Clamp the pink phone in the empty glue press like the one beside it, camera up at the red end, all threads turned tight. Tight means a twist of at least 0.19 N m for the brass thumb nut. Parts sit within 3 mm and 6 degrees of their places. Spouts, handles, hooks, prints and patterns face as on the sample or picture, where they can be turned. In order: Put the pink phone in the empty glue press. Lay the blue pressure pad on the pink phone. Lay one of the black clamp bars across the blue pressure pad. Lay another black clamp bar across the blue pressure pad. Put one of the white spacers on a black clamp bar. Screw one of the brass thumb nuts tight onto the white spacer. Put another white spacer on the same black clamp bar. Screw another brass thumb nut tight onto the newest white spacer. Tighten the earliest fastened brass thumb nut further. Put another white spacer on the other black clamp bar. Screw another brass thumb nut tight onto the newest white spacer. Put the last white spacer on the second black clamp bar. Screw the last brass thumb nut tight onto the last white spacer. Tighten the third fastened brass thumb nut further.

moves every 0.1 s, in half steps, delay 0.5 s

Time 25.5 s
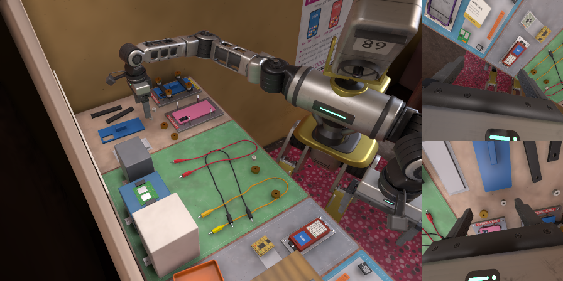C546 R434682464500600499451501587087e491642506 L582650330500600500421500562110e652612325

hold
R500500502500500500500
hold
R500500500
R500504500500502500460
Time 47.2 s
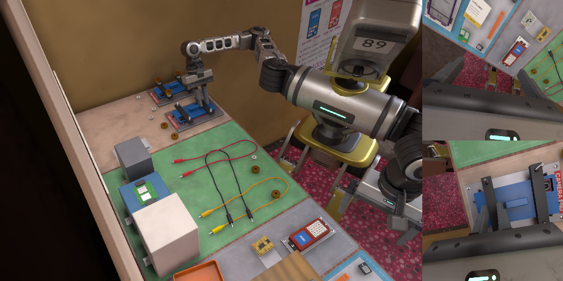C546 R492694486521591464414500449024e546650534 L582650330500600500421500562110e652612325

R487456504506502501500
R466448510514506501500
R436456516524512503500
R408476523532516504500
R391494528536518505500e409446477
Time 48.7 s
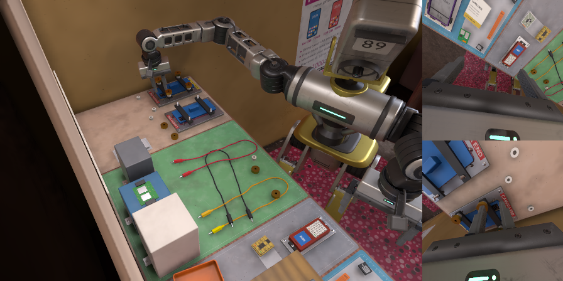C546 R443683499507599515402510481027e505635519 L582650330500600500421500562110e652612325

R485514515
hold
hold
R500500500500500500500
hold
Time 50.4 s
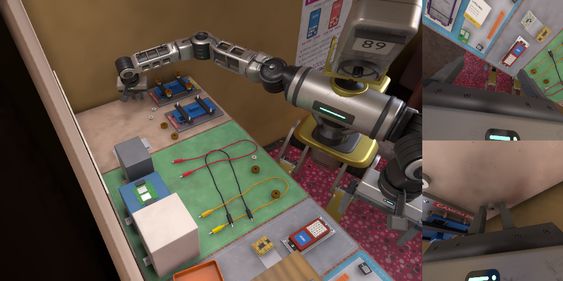C546 R422700507499591541400500496027e492641506 L582650330500600500421500562110e652612325

hold
R500496500
R498480498
R501460496
R507436487
R517422475
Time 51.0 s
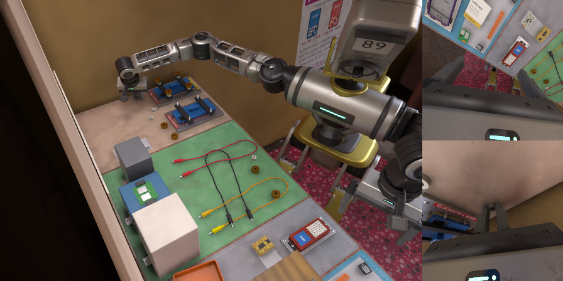C546 R422700508499591541400500497014e492641506 L582650330500600500421500562110e652612325

R541432465
R567452460e530488534
R583474461e541482540
R589492460e542482538
R593502461e539476532
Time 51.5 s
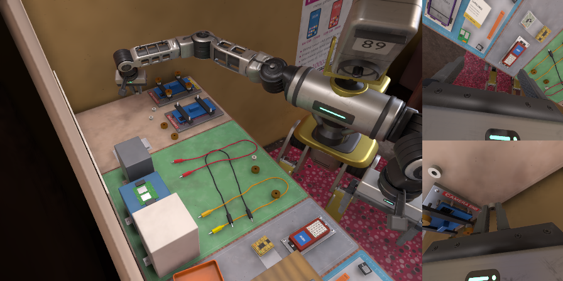C546 R423690505499591541400500497014e492640507 L582650330500600500421500562110e652612325

R593504459e540466528
R593506459e539452522
R591508460e532448512
R571520469e523458506
R549530479
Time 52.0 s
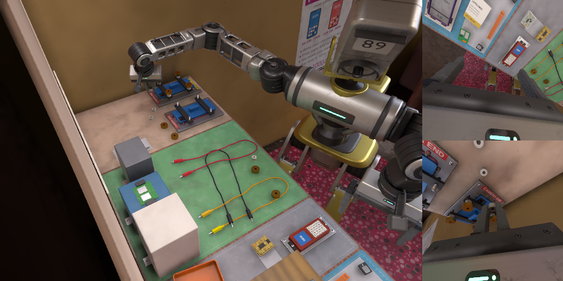C546 R445681494498591541400499497014e502635517 L582650330500600500421500562110e652612325

R524524490
hold
hold
hold
R500504500
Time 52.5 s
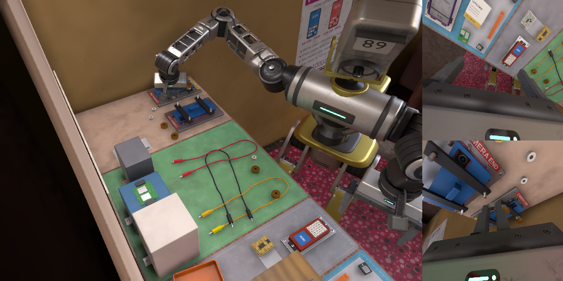C546 R464684486498591541400499497014e509625520 L582650330500600500421500562110e652612325

R500508500
R500512500
R500514500
R500520500
R500524500
R500520500
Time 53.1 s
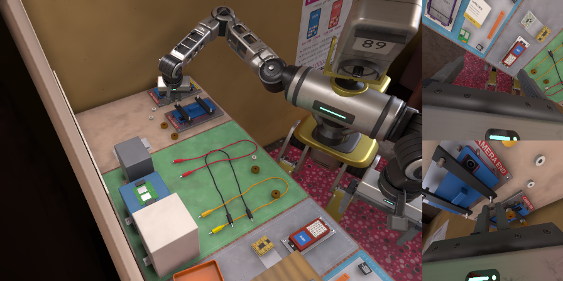C546 R466686485499591541400500497014e509624520 L582650330500600500421500562110e652612325

R500512500
R500506500
hold
hold
R500500500500500500515
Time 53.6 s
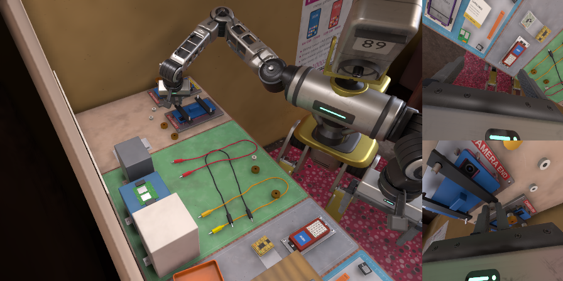C546 R466691485499591541400500497014e508625519 L582650330500600500421500562110e652612325

hold
hold
hold
R500498500
R500482500
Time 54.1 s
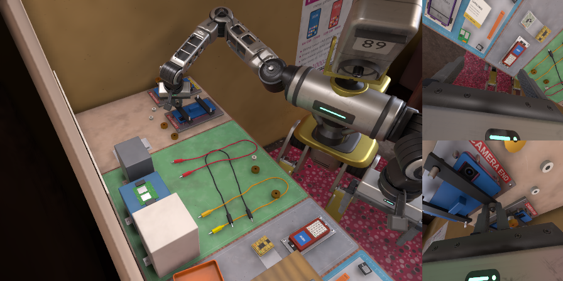C546 R466692485499591541400500497014e508625519 L582650330500600500421500562110e652612325

R503464494500498500500
R516456470497486493500
R532458441494472487500
R546472419491460484500
R554490408491456482500
R555500403491454482500
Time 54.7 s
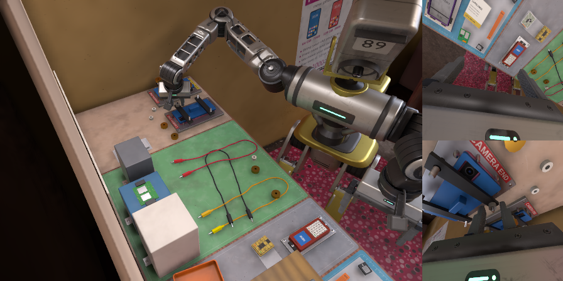C546 R466691485499591541400500497029e509625519 L582650330500600500421500562110e652612325

R555502403491454482500
R555502403491454484500
R552502408491456484500
R537504436492470488500
R519502465495484495500
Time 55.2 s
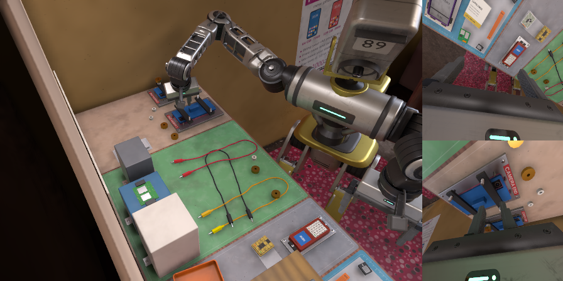C546 R476682467499594535406511466029e500630514 L582650330500600500421500562110e652612325

R510500480496490497500e487510483
R510500481498492498500e491498484 Le500498502
R510500481498492498500
R512498480498490498500
R512498482498490498500
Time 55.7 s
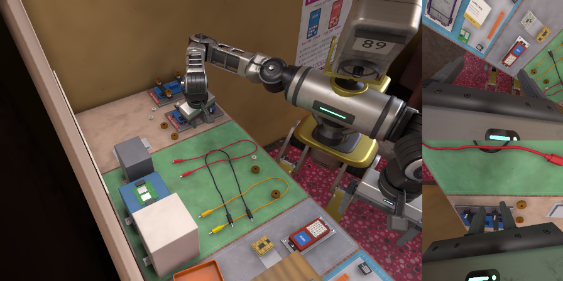C546 R488683446499596527426518435029e488643501 L582650330500600500421500562110e652612325

R511500484498492498500
R510500481498492498500
R510500481498492498500
R518500469497486495500
R535500442493470493500
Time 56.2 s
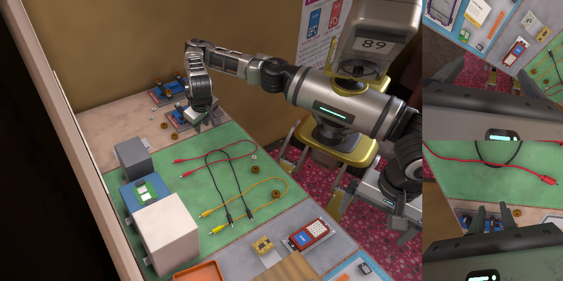C546 R491683441499597526432518429029e485643496 L582650330500600500421500562110e652612325

R554502417490456490500e468506410
R568502409490452490500e468492402
R573500414490452490500e477478398
R578500421492452490500e486468400 Le500504500
R581500426489452492500e495470397
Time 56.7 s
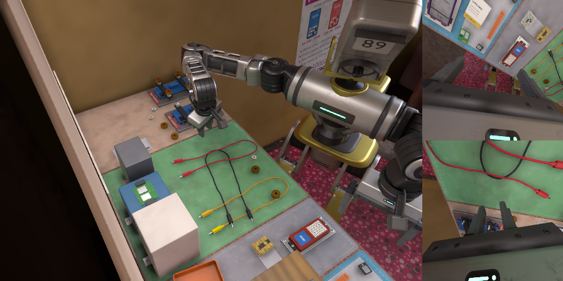C546 R494683436499597524439519423029e483645492 L582650330500600500421500562110e652612325

R583500428489452494500e502484394
R585500429489452494500
R585502427489452494500
R585502427489450494500
R585504429491450496500
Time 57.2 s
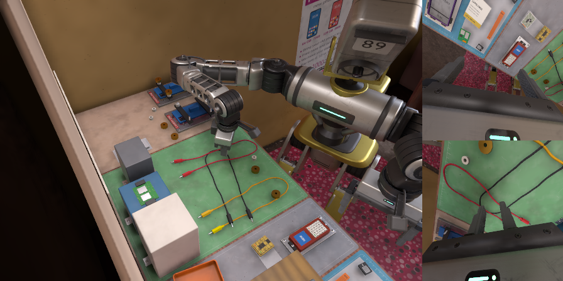C546 R512683413499599516478515404029e476642466 L582650330500600500421500562110e652612325

R577512435491454496500
R558528452492462499500
R534532472494474499500
R512520488496486499500
hold
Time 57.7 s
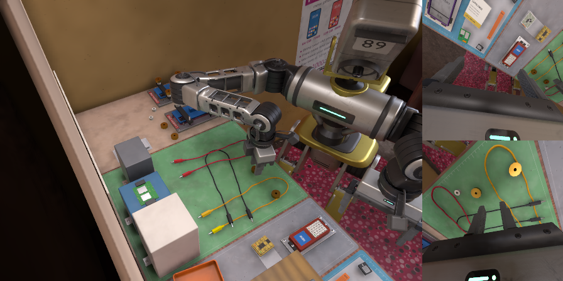C546 R537683392499600505528505404029e482640430 L582650330500600500421500562110e652612325

hold
hold
R502528502500502500509
R501556504
R501560504
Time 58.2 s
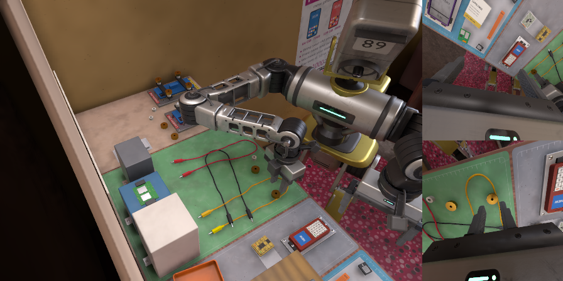C546 R547688383500600501551501414029e487643421 L582650330500600500421500562110e652612325

R500546502e499518504
R500526500
hold
hold
hold
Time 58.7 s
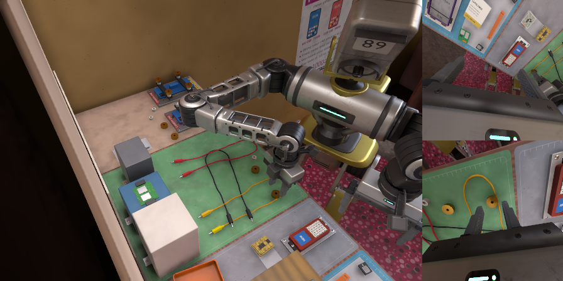C546 R548696384500600500551501414038e487648421 L582650330500600500421500562110e652612325

R500500500500500498462
hold
hold
hold
R500488500
R500466500
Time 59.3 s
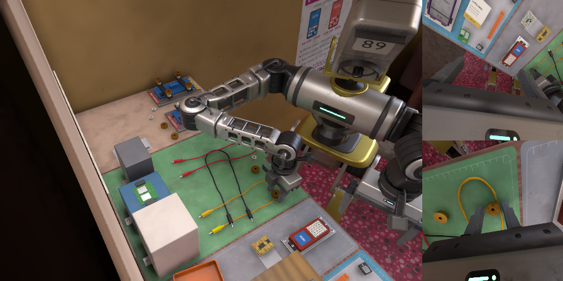C546 R548701384500600500551500414038e486649422 L582650330500600500421500562110e652612325

R493440507500502502500
R479418516500508502500
R457422535500514500500
R433448554500514500500
R416476568500514500500
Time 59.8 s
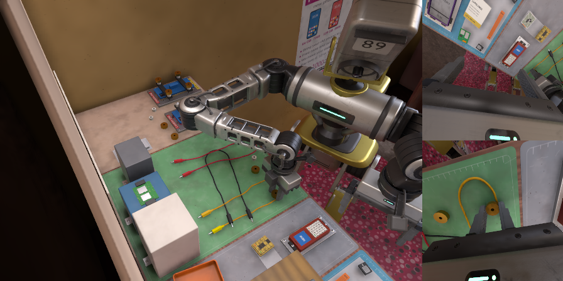C546 R547699384500600500551500414025e486648422 L582650330500600500421500562110e652612325

R411492571502514500500
R411498573502514500500
R411500573502514500500
R411502573500514500500e505502644
R413502575500514500500e520498642
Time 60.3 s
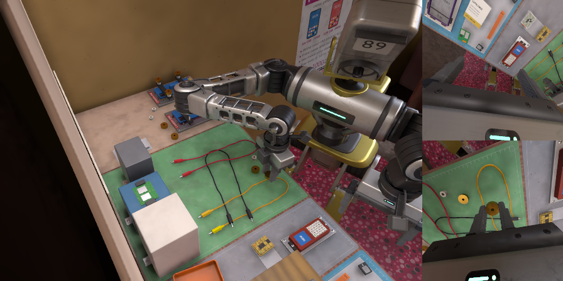C546 R536682393500600499543500410025e479641439 L582650330500600500421500562110e652612325

R416500580502514502500
R421500585502516502500
R428500588500516502500
R435500594500514500500
R441500599502514500500
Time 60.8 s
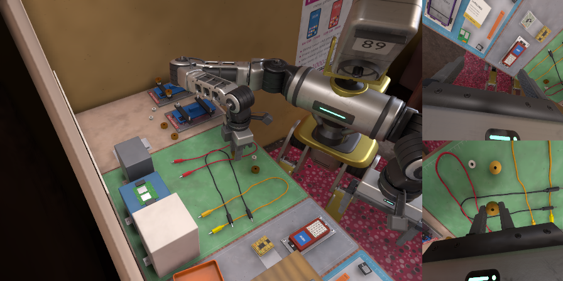C546 R513682412501600500530499405025e477642477 L582650330500600500421500562110e652612325

R442500601502514500500e580498593
R444498601502514502500e582504581
R444500601500514500500
R445500599500514500500
R445500599502514500500
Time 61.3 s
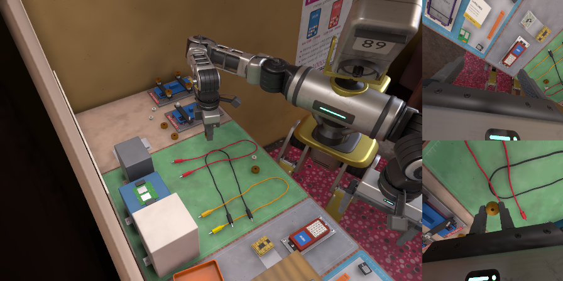C546 R495682433500600499519499402025e489641503 L582650330500600500421500562110e652612325

R445500599502514500500
R445504599502514500500e546502525
R451512588502514502500e534508517
R463524564500512502500e524502511
R478526539e511500504
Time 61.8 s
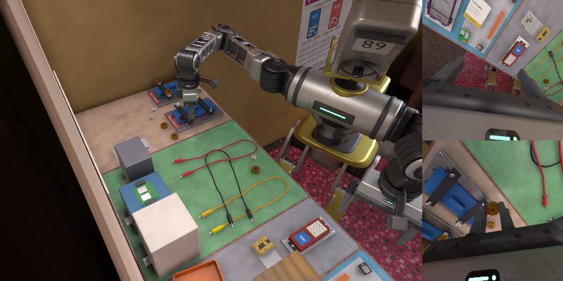C546 R480682459500600499506499400025e511641523 L582650330500600500421500562110e652612325

R491514515502502500500
R498502502
hold
hold
hold
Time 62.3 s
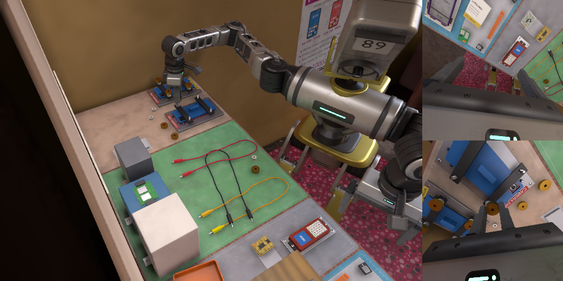C546 R467685483500600499493499400025e521641529 L582650330500600500421500562110e652612325

R500504500
R500508500
R500510500
R500510498
R500512500
R500510500
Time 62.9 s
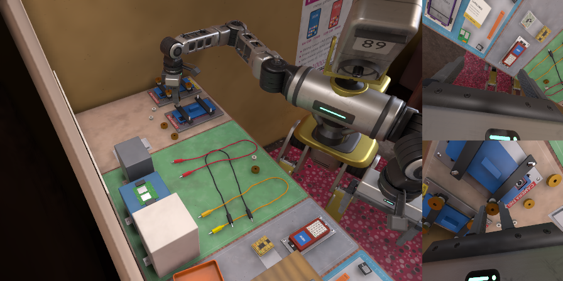C546 R466686485500600500492500400025e522641529 L582650330500600500421500562110e652612325

hold
hold
R500506500500546500500
R500506500498590500500
R500506500498610500500e502498500
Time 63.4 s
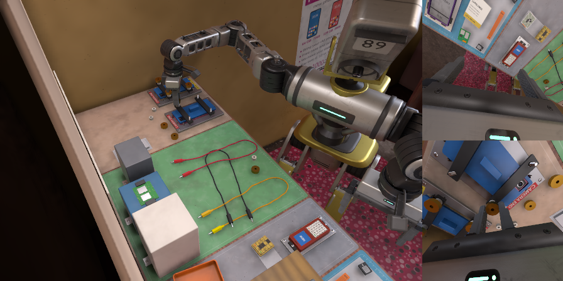C546 R466689485500600500492500400025e522641529 L582650330500600500421500562110e652612325

R500506500500612500500
R500504500498612500500e500502500
R500504500498612500500
R500504500498612500500
R500504500498612500500e502498500
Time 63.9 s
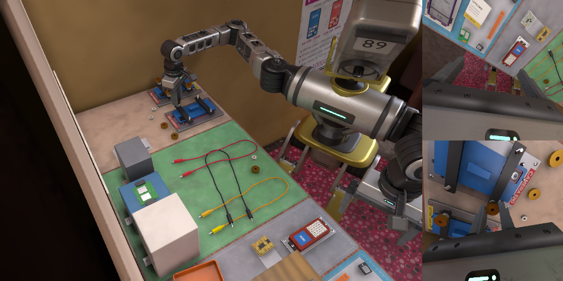C546 R466689485500600500453500412025e522640529 L582650330500600500421500562110e652612325

R500504500500612500500
R500504500500612502500e502500500
R500504500500612502500
R500504500500614502500e502498500
R498504500500614502500
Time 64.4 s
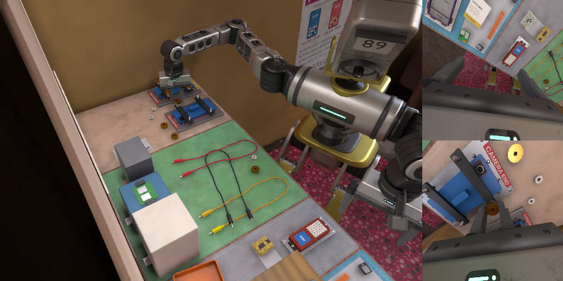C546 R466689485500600500400500493025e522639529 L582650330500600500421500562110e652612325

R498504500500612502500e500500500
R498504500500612502500
R500504500500612500500
R500504500500612500500e500500500
R500504500500612500500
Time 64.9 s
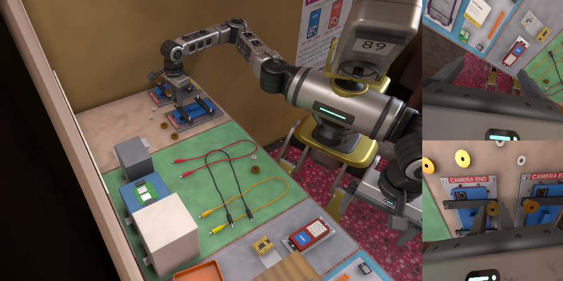C546 R466689485500600500442500581025e522638529 L582650330500600500421500562110e652613325

R498504500500612500500
R498504500500612500500
R500504500500612502500e502500500
R500504500500614502500
R500504500500614500500
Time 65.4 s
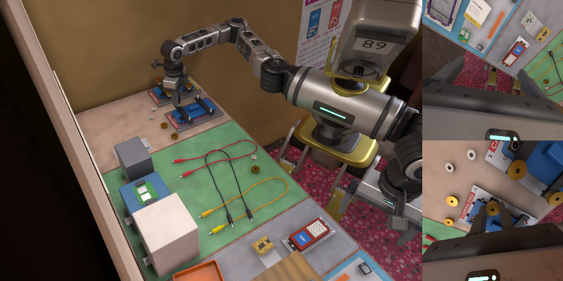C546 R466689485500600500547500588025e522638529 L582650330500600500421500562110e652612325

R500504500498612500500
R500504500498612502500e504496501
R500504500500604500500
R500504500500568500500
hold
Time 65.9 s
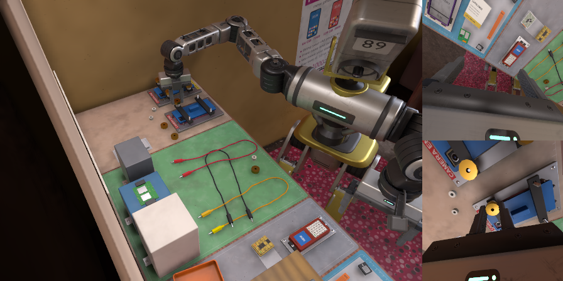C546 R466689485500600500599500516025e523636529 L582650330500600500421500562110e652612325

hold
hold
R500504500500454500511e502510502
R500504500500408500500
R498502500500388500500
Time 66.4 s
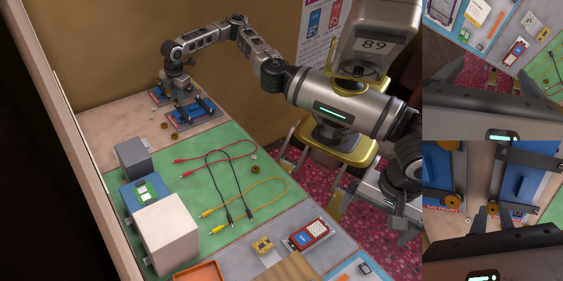C546 R466689485500600500580500440025e523634529 L582650330500600500421500562110e652612325

R500498500500386500500e498506500
R500498500500386500500
R500500500500386500500
R500502500500386500500e498508500
R500500500500386500500
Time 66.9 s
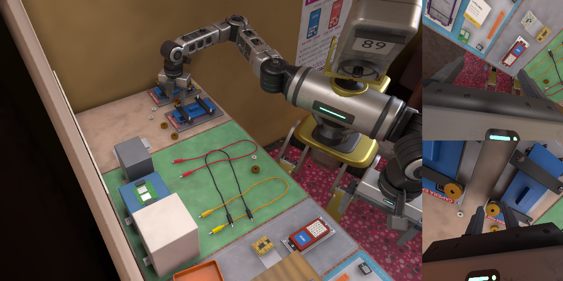C546 R466690485500600500599500489036e523635529 L582650330500600500421500562110e652612325

R500500500500386500500
R500500500500384500500e498508500
R500500500500384500500
R500500500500386500500
R500500500502386500500e498506500
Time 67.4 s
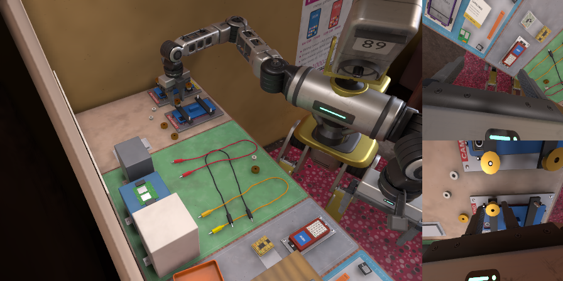C546 R466690485500600500568500574036e523637529 L582650330500600500421500562110e652612325

R500500500500386500500
R500500500500386500500
R500500500500386500500
R500500500500386500500e498508500
R500500500500386500500
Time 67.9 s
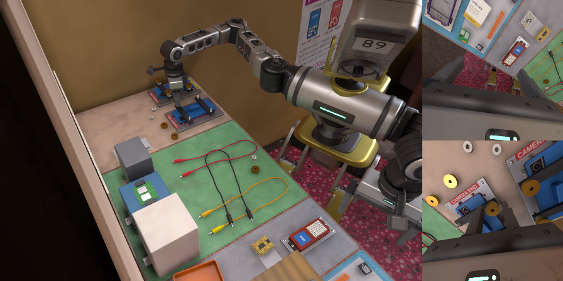C546 R466690485500600500460500592036e522639529 L582650330500600500421500562110e652612325

R500500500500386500500
R500500500502386500500e498506500
R500500500500386502500
R500502500500386500500
R500500500500386500500
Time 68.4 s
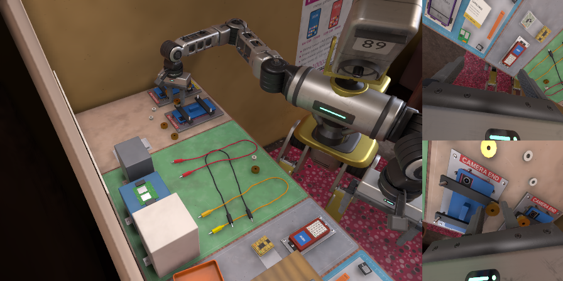C546 R466690485500600500401500512036e522640529 L582650330500600500421500562110e652612325

R500500500500386500500e498508500
R500500500500386500500
R500500500500386500500
R500500500502386500500e498504500
R500500500500394500500
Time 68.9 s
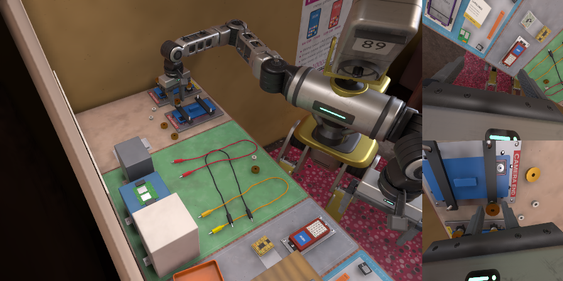C546 R466690485500600500440500420036e522640529 L582650330500600500421500562110e652612325

R500500500500432500500
R500500500500474500500
hold
hold
R500500500500546500464
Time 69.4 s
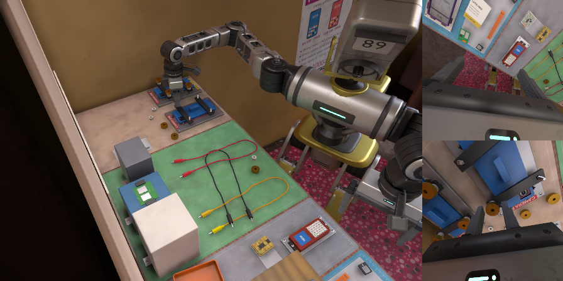C546 R466690485500600500528500404036e522641529 L582650330500600500421500562110e652612325

R500500500500592500500e500498500
R500500502500614500500
R500500500500614500500e504502503
R500500500500614500500
R500500500500614500500
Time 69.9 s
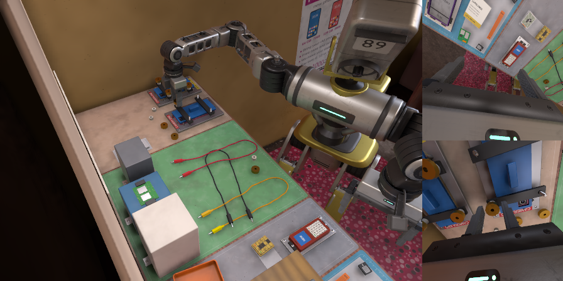C546 R466690485500600500537500407030e522641529 L582650330500600500421500562110e652612325

R500500500500614502500e502496500
R500500500500614502500
R500500500500616500500e500498500
R500500498500616500500
R500500498500614502500e500502500
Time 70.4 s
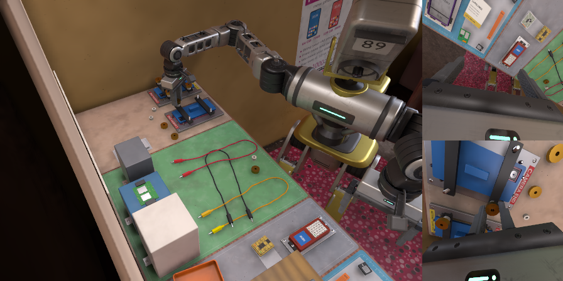C546 R466690485500600500439500421026e522640529 L582650330500600500421500562110e652612325

R500500498500614502500
R500500500500614502500
R498500500500614502500e502494500
R498500500500614502500
R498500500500614502500e500502500
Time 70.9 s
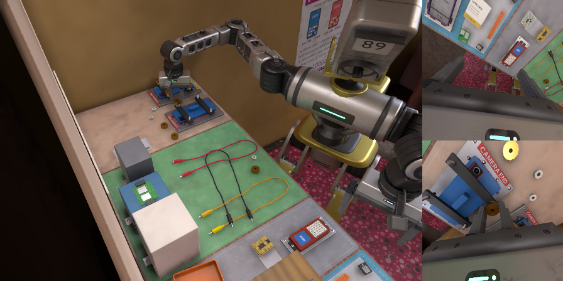C546 R466690485500600500400500504026e522639529 L582650330500600500421500562110e652612325

R498500500500614502500
R498500500500614502500
R498500500500614502500e502494500
R498500500500616502500
R498500500500616500500e500498500
